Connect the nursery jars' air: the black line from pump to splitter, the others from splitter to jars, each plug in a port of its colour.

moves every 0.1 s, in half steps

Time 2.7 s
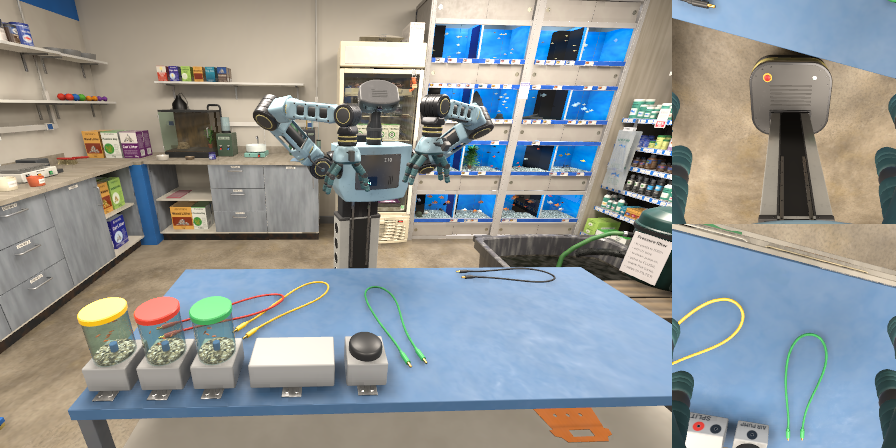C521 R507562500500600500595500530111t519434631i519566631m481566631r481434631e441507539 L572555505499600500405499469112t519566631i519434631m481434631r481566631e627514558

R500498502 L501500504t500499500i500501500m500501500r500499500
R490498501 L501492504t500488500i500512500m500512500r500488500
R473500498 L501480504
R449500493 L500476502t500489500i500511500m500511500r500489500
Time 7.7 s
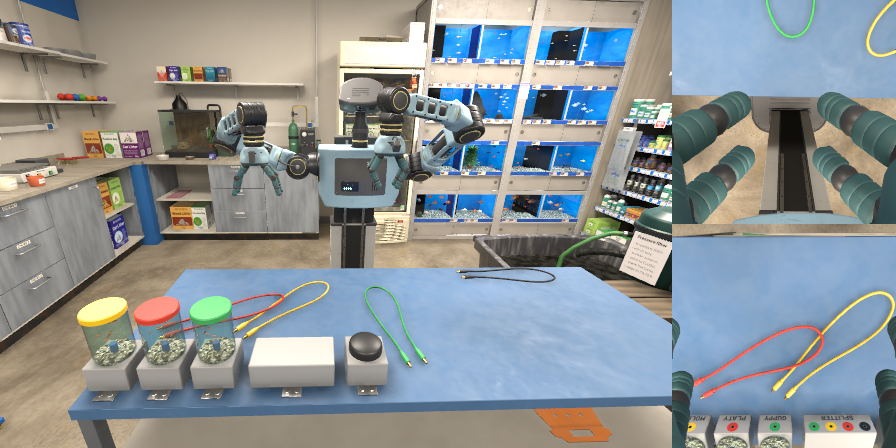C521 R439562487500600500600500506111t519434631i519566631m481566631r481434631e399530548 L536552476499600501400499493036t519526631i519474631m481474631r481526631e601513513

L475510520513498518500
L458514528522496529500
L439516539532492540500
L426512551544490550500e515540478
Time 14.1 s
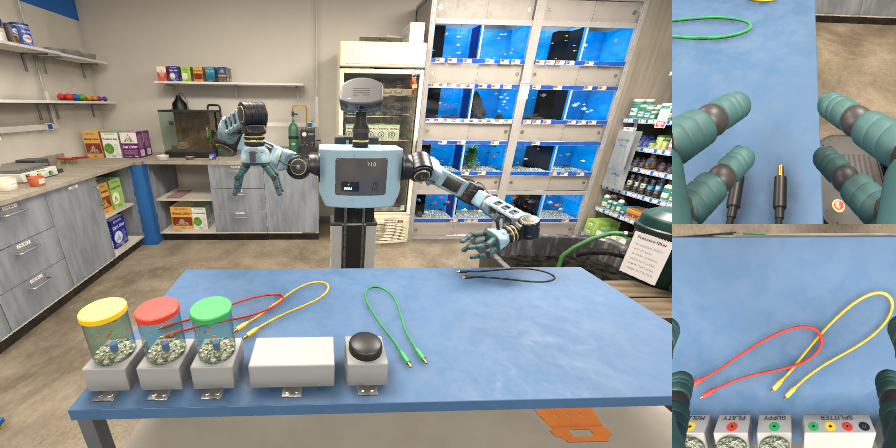C521 R440562487500600500600500506111t519434631i519566631m481566631r481434631e399529548 L615615502406532486485500599036t519526631i519474631m481474631r481526631e640585580

hold
hold
L498512500t500490500i500511500m500511500r500489500
L496526499t500489497i500517495m500518495r500482495e503498493
L496544499t500497500i500503500m500504500r500497500
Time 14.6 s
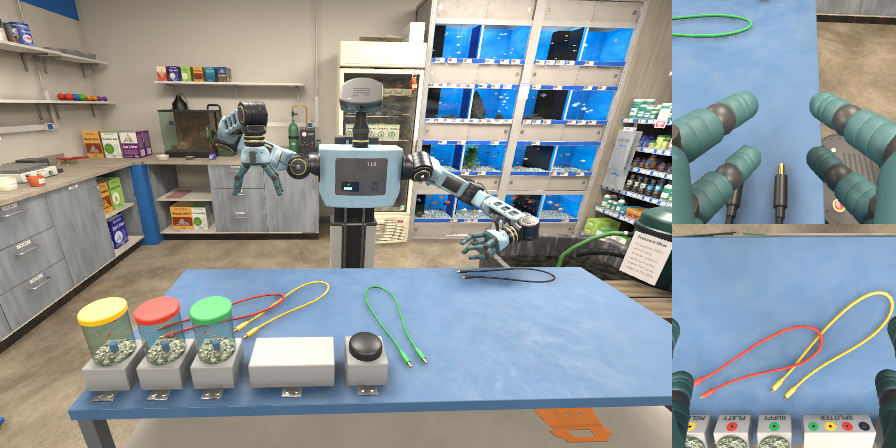C521 R440562487500600500600500506111t519434631i519566631m481566631r481434631e399529548 L615616502406532486485500599022t519519630i519481630m481481631r481519630e640585580

L496554499t500497501i500503501m500503501r500497501
L496560499t500499502m500499502r500501502
L496560501t500497501
L498554500t500486494i500521491m500522490r500478490
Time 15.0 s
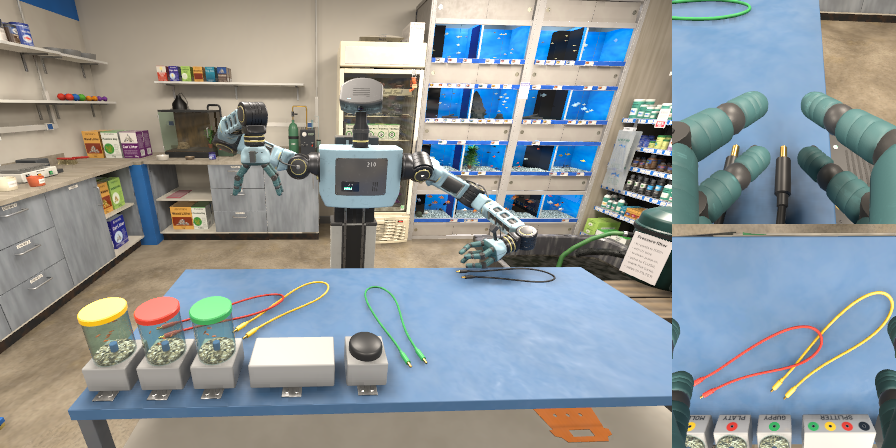C521 R440562487500600500600500506111t519434631i519566631m481566631r481434631e399529548 L614625501406532486485500599017t519517631i519484631m481484631r481516631e640587578

L498546500t500472484i500540473m500541473r500459473
L498532500t500502501i500498501m500497501r500503501
L500522502i500488505m500489504
Lt500509504i500487505m500489504r500511504
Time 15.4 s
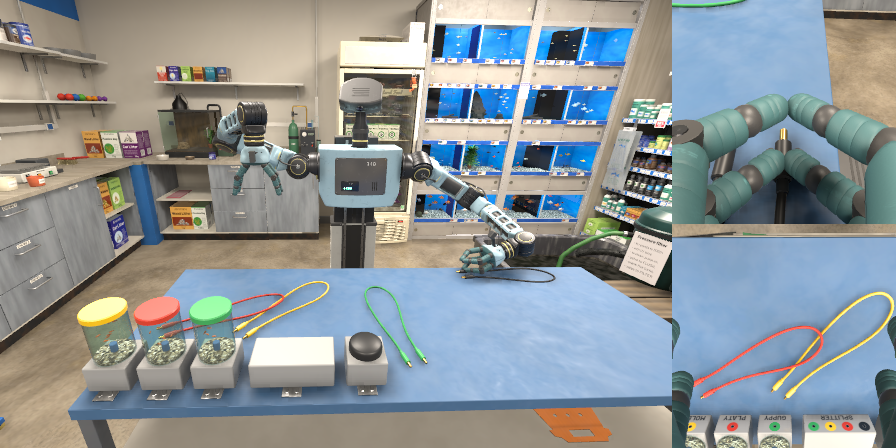C521 R439562487500600500600500506111t519434631i519566631m481566631r481434631e399529548 L614630501406532486485501599000t519509628i519495627m481493628r481507628e639589576

L500516502502502500500m500492503r500508503
Lm500495502r500505502
Li500499500
Lm500497501
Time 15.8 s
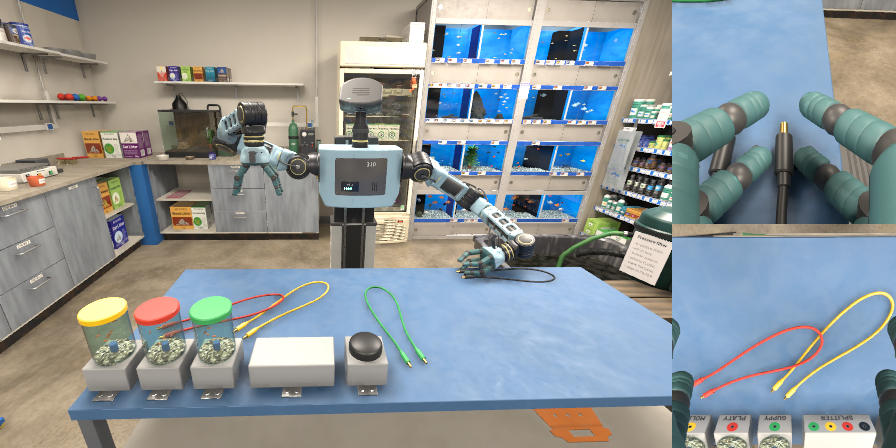C521 R439562487500600500600500506111t519434631i519566631m481566631r481434631e399529548 L614632501406532487486500599016t519516631i519484631m481485631r481514630e639590575

Lm500497501
Lt500499500m500507500r500491498
Lm500520490r500480489
Lm500520490
Lm499518491r500486492
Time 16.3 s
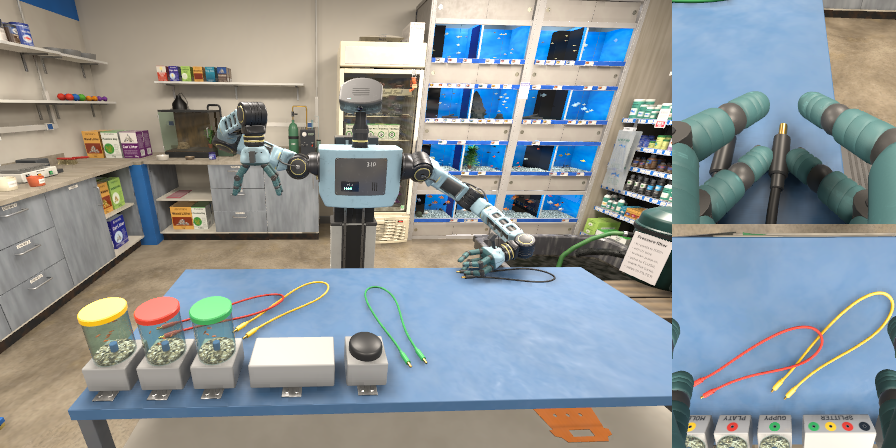C521 R439562487500600500600500506111t519434631i519566631m481566631r481434631e399529548 L614632501406532487486500599015t519515631i519484631m481486631r481508628e639590575

Lm499517492r500488494
Lm498517492
Lm498517492
Lm498516492
Lm498516493
Lm497516493
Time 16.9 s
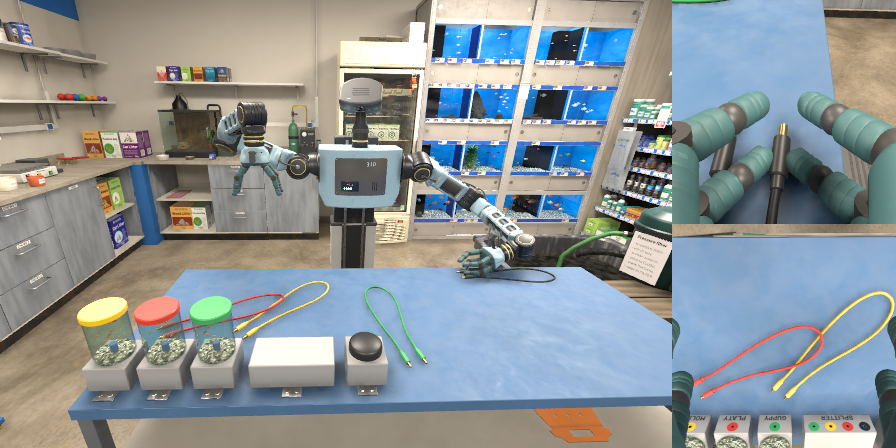C521 R439562487500600500600500506111t519434631i519566631m481566631r481434631e399529548 L614632501406532486486501599015t519515631i519484631m481486630r481509628e639590575

Lm497515493
Lm497515493
Lm497515494r501488495
Lm496514494r501489495
Lm496514494r501489495
L501504504m496514494r501489495
L500494502m496513494r501489495
L500482502m495513494r501489495e507484505
L499458496502498500500m495513494r501488494
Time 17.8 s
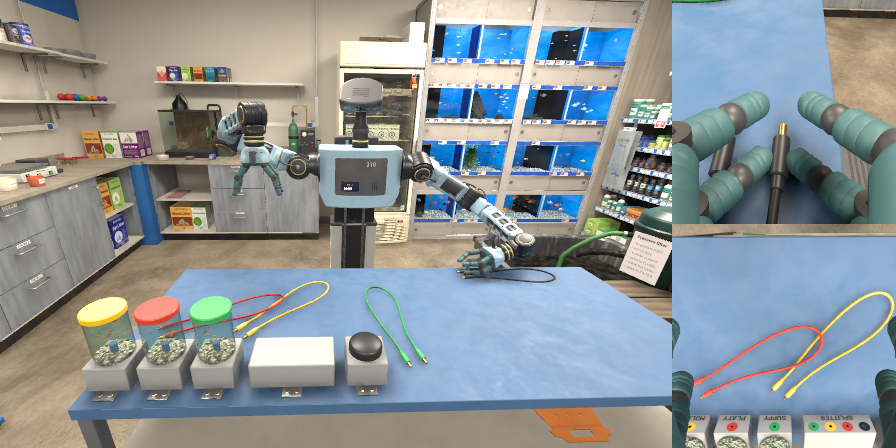C521 R440562487500600500600500506111t519434631i519566631m481566631r481434631e399529548 L614631501406532487486500599015t519515631i519484631m481486630r481509628e639589576

L496436488500496500500m494513494r502487493
L488416469500488500500m494513494r502487494
L481404450500478500500m494514494r502487494
L473406427500468500500m494514494r502488494
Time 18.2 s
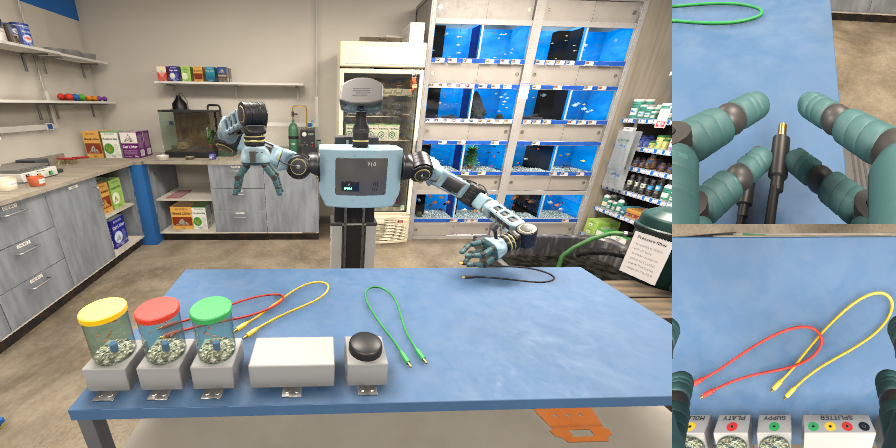C521 R440562487500600500600500506111t519434631i519566631m481566631r481434631e399529548 L613620497407533482481500598015t519515631i519484631m481486630r481508628e640586578

L469414409500462500500m494514494r502488494e506490497
L465430394500460500500e512486482
L463444384500460500500e515482465
L460458376500464500500e519478447
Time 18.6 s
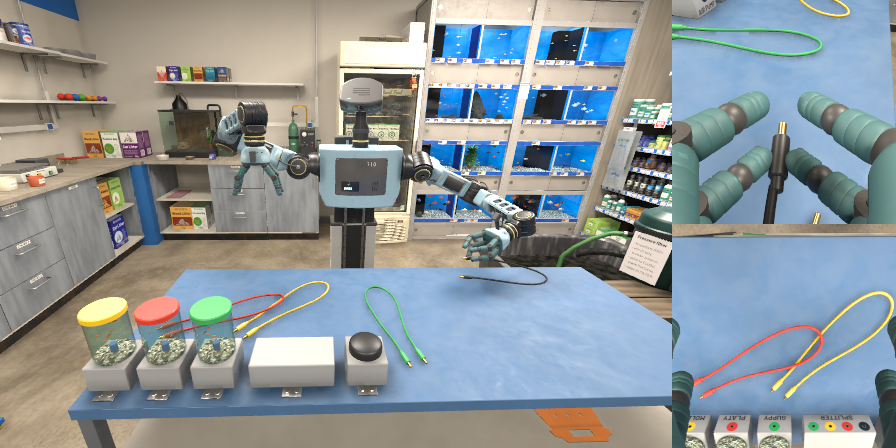C521 R440562487500600500600500506111t519434631i519566631m481566631r481434631e399529548 L608608481413534464462499592014t519515631i519484631m481486630r481508628e642584575

L460468376498468500500e517476435
L463476384498474500500
L469484395498478500500
L476490415
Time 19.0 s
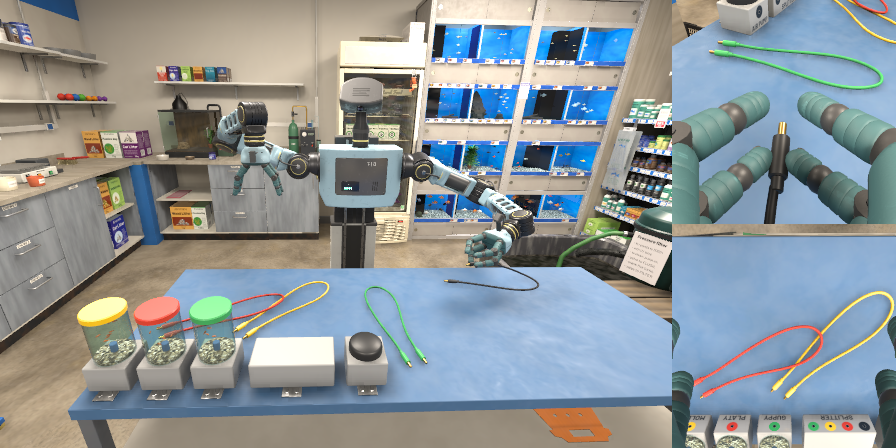C521 R440562487500600500600500506111t519434631i519566631m481566631r481434631e399529548 L602604461419534452449499586014t519515631i519484631m481486630r481508628e644581564

L480494432500488500500
L488496457
L493498477
hold
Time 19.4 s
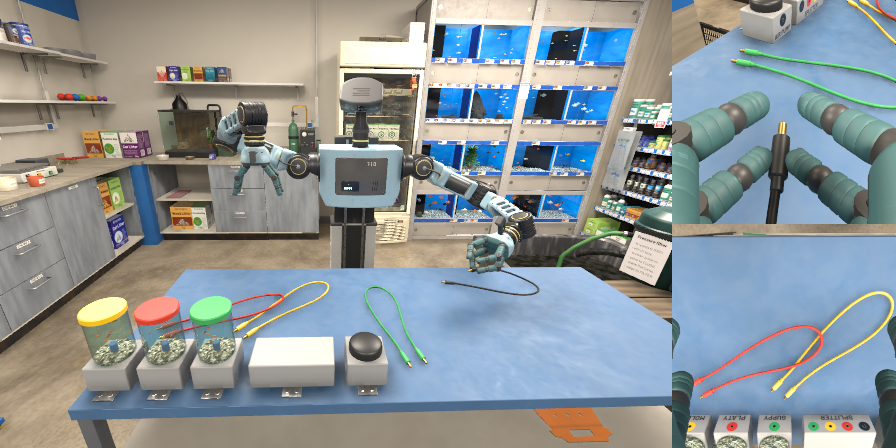C521 R440562487500600500600500506111t519434631i519566631m481566631r481434631e399529548 L600603453421533448445499583014t519515631i519484631m481486630r481508628e643583558

hold
hold
hold
B500497500
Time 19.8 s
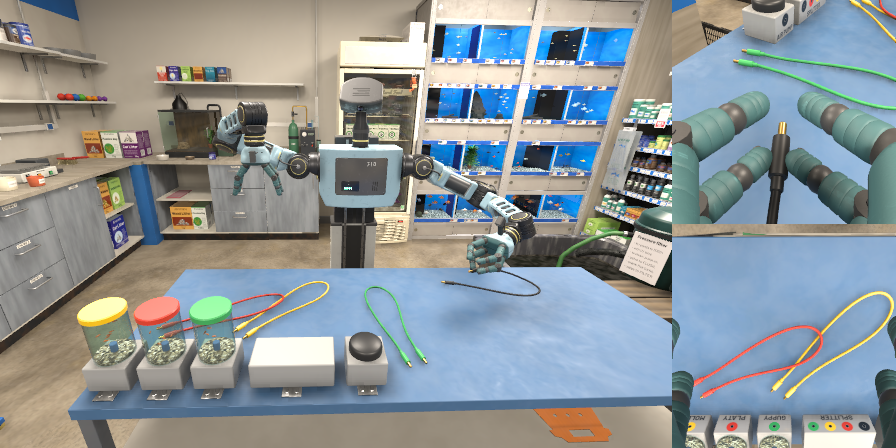C521 R440562487500600500600500506111t519434631i519566631m481566631r481434631e399529548 L600603452422534448444499583014t519515631i519484631m481486630r481508628e643583557

B500488500
B500476500
B500463500
B500452500
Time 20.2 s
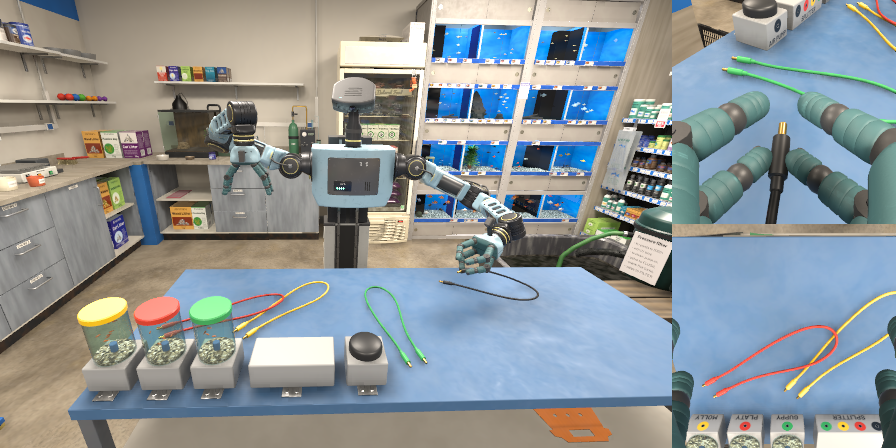C521 R429562486500600500600500506111t519434631i519566631m481566631r481434631e390530548 L589604451421533448444499583014t519515631i519484631m481486630r481508628e634583557

B499444500
B499439501
B500437501
B500438500
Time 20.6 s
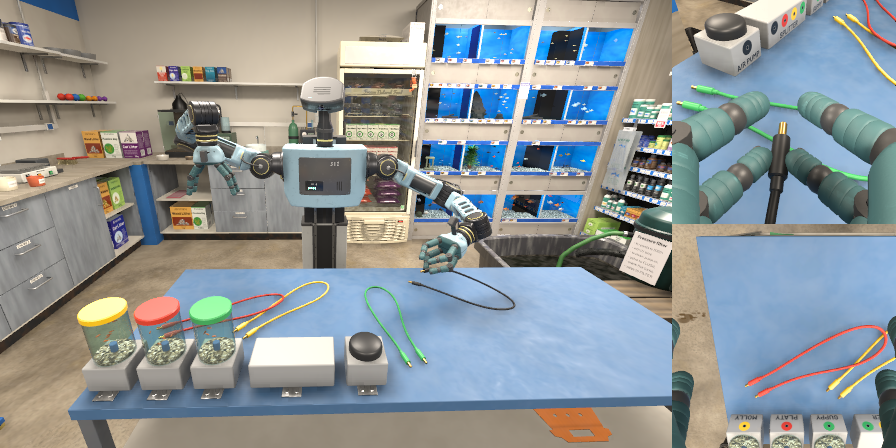C521 R402562485500600500600500507111t519434631i519566631m481566631r481434631e365529546 L563603450422533448444499583014t519515631i519484631m481486630r481508628e609583556

B500442500
B500448500
B500456500
B499467500
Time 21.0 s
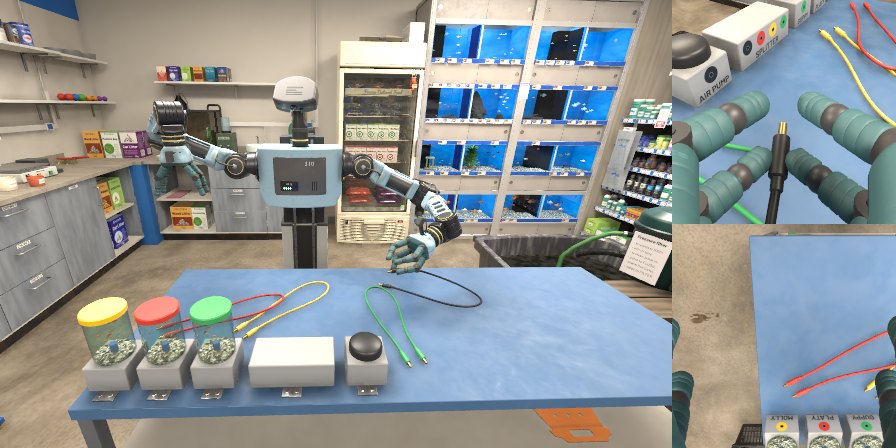C521 R382562483501600500600499507111t519434631i519566631m481566631r481434631e343529545 L543603449422534448444499583014t519515631i519484631m481486630r481508628e587583554

B499479500
hold
hold
hold
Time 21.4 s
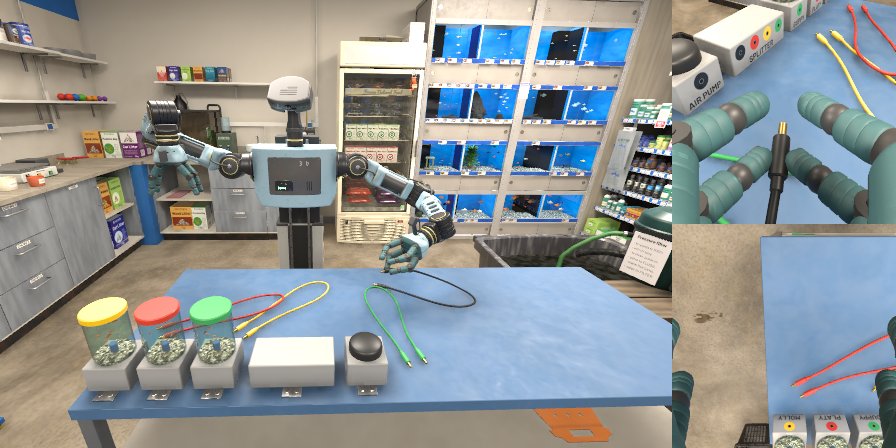C521 R378562484500600500600500507111t519434631i519566631m481566631r481434631e337529544 L538603449422534448444499583014t519515631i519484631m481486630r481508628e581583554

hold
hold
L492496503
L488498500500498500500
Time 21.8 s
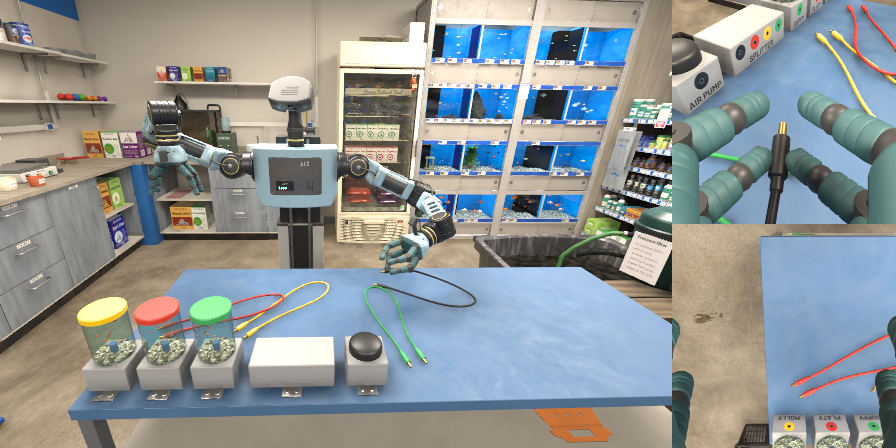C521 R378562483500600500600500507111t519434631i519566631m481566631r481434631e338529544 L538603449422534448444499583014t519515631i519484631m481486630r481508628e581583554

L479502495500496500500
L460504490500490500500
L441508482500484500500
L416512476500472500500
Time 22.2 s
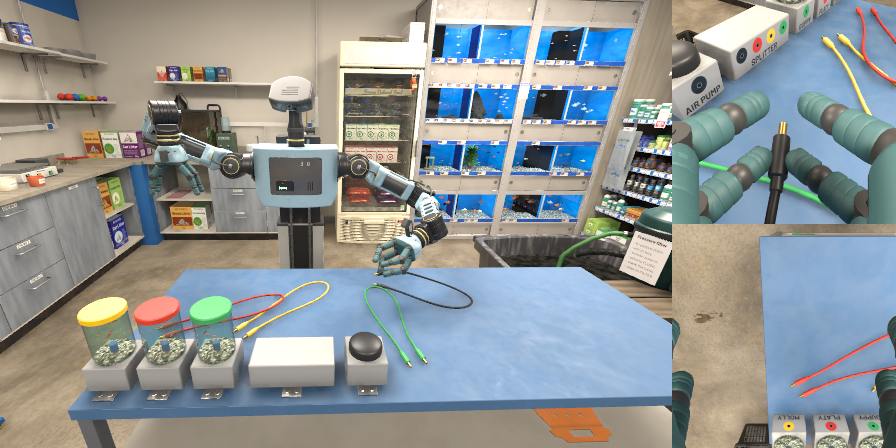C521 R378562483500600500600500507111t519434631i519566631m481566631r481434631e337529544 L532605446425534443440499580014t519515631i519484631m481486630r481508628e581583553

L401514470500464500500
L405512469498460500500
L417510473498460500500
L428508478496464501500
